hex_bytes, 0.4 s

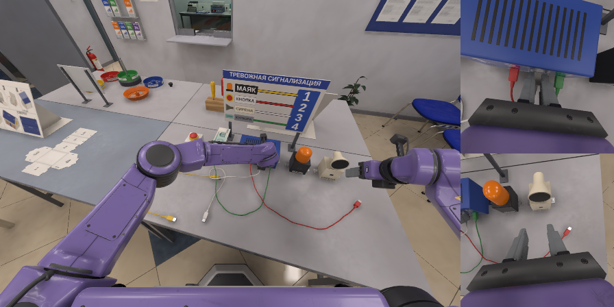R 435 442 294, 7 87 50, 99 1 -15, 40. L 149 582 452, 13 86 49, 97 0 -25, 15. Base. Head 0 49. Camera 1456, 0 75 66, 100 0 0

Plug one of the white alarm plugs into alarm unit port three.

80080080080080080093D7FC8007F0800800800A9A800800800800800
